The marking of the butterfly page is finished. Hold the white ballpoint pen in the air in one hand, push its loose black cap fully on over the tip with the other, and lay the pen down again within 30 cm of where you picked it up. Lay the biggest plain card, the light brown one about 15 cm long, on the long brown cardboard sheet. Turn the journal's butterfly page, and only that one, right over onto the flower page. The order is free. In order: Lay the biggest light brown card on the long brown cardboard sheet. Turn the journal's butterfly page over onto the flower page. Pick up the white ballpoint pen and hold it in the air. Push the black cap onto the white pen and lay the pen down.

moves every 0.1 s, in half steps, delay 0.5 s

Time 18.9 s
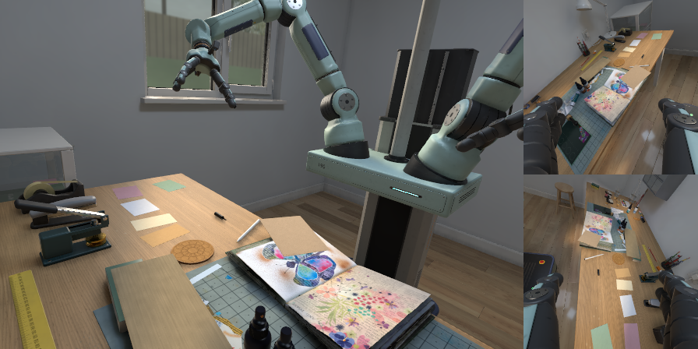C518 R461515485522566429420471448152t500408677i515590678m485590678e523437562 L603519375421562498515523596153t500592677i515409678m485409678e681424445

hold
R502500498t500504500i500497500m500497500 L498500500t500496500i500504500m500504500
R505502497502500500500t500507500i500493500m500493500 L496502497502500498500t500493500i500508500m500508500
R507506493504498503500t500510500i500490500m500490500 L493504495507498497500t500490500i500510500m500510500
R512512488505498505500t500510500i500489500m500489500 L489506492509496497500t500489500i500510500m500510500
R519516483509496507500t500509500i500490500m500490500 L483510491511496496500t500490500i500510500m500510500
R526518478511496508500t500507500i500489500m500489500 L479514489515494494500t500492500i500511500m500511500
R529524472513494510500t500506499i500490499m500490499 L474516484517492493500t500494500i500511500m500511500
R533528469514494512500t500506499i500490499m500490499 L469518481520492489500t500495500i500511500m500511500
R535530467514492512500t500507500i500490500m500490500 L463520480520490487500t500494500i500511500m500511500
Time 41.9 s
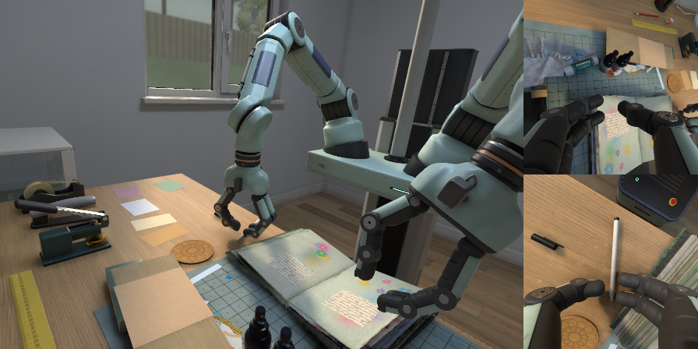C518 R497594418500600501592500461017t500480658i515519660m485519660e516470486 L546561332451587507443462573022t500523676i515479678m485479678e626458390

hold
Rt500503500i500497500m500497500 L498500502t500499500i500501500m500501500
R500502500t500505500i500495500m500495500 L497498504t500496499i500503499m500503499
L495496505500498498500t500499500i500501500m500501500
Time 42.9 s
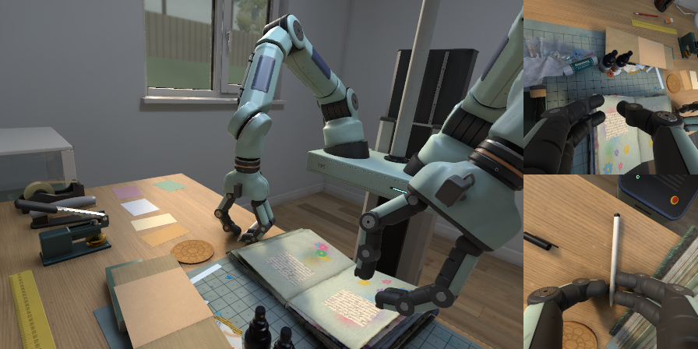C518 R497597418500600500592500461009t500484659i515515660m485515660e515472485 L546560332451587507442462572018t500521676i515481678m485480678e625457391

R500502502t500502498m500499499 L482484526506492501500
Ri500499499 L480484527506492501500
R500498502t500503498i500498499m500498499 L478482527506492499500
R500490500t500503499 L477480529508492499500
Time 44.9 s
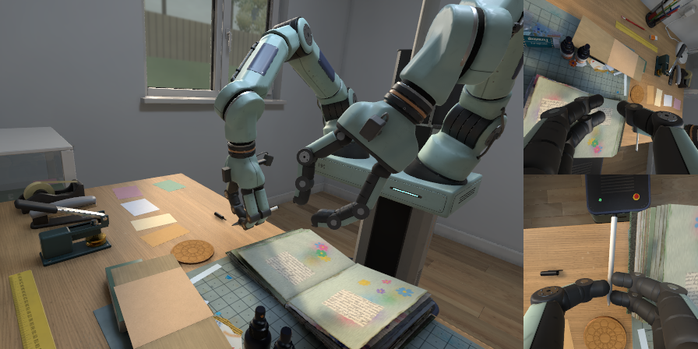C518 R498584415510598515555507417000t500487658i515510660m485510660e521475477 L526546358448585510427449545020t500522676i515479678m485480678e619446406

R501490492515550494500 L481510531504492501500
R504490490515550494500 L481512529504494501500
R501488492515552494500 L481514529504494501500
R501490492515552494500 L481518529506494501500
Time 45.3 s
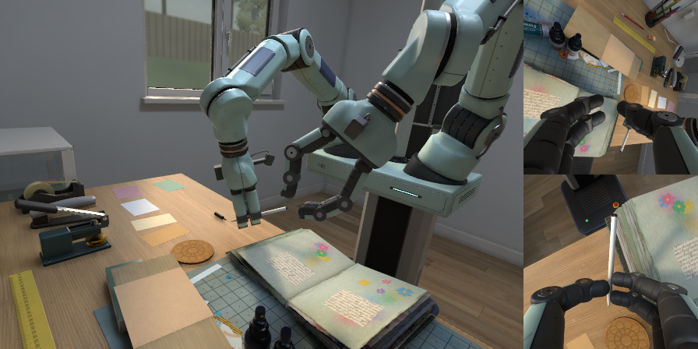C518 R499581413520596520521516404000t500487658i515510660m485510660e522482472 L522546365447584511425447539020t500522676i515479678m485480678e617445408

R501488492515550496500 L483518532506494501500
R503488492515550494500 L483518532504494501500
R503488492515550494500 L483518532504494501500
R501490492515552494500 L481518529504494501500
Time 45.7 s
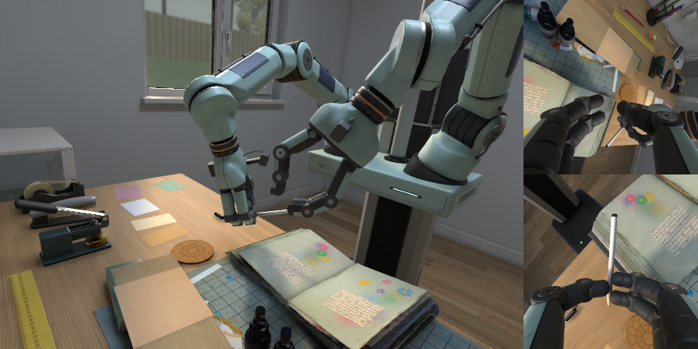C518 R500579411532592521485527405000t500487658i515510660m485510660e521490470 L518548371446583511423446533020t500522676i515479678m485480678e615445410

R501488492515552494500 L484518526504494501500
R503488494515550494500 L486516524504494501500
R503488494515550494500 L488514524504494501500
R503488492515552494500 L489512521504496501500
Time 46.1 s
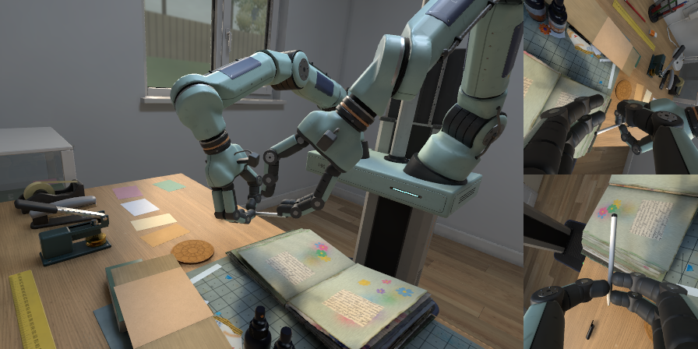C518 R501576409543589517453538421000t500487658i515510660m485510660e519495469 L514552378445583512422444527020t500522676i515479678m485480678e612445412

R501486492515552496500 L489510517504496501500
R503488492515550496500 L492506513
R505488493515550496500 L495504509
R503488494515548496500 L497504506
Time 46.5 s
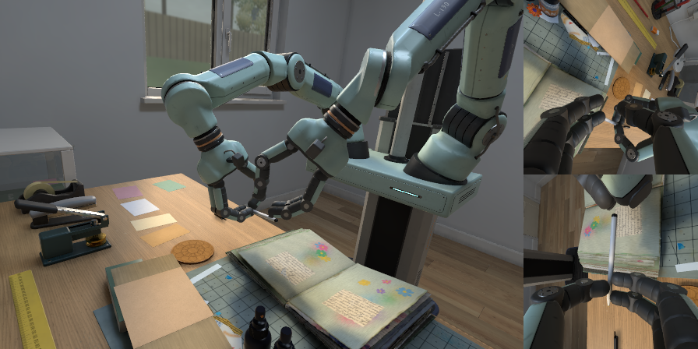C518 R501574407551585509429548448000t500487658i515510660m485510660e517496471 L510556383444582512421443522020t500522676i515479678m485480678e610446413

R503488494513542496500 L499504504500498500500
R501492496509530497500 L500502502
R500496498504518499500
R500498498502508498500
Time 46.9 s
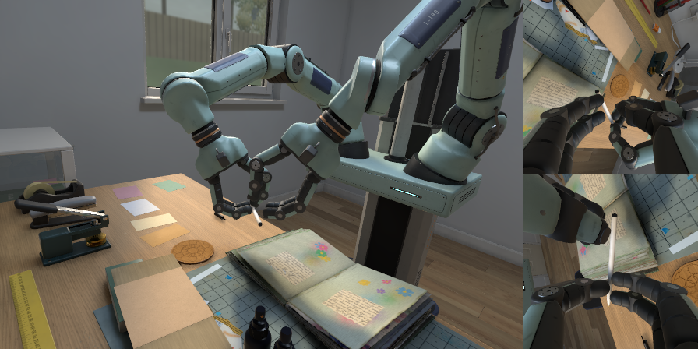C518 R502571405556583498418555484000t500487658i515510660m485510660e516490474 L508558387444582512420442518020t500522676i515479678m485480678e608447413

hold
hold
hold
L494508501
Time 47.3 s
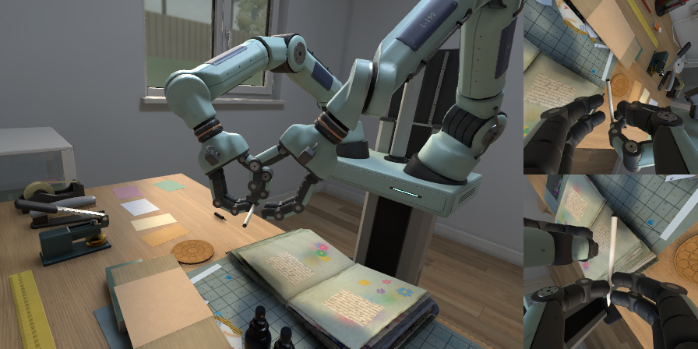C518 R503569404556582489419557514000t500487658i515510660m485510660e517483476 L507559388444582512420442518020t500522676i515479678m485480678e607447414

L488518502
L481528505
L479530507
L481528505
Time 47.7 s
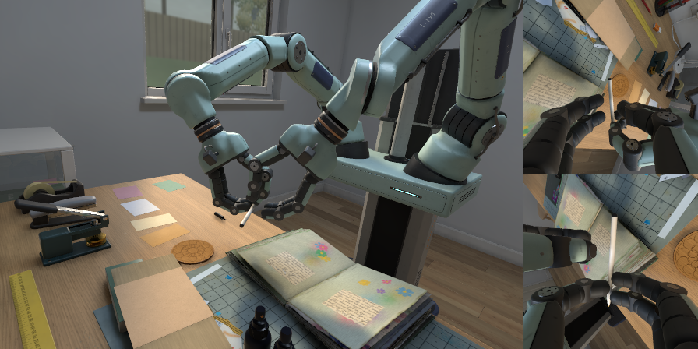C518 R503569403556582488420558517000t500487658i515510660m485510660e517483476 L507559388444582512420442518020t500522676i515479678m485480678e607447414

L485522504500500500500
L491512503
hold
hold
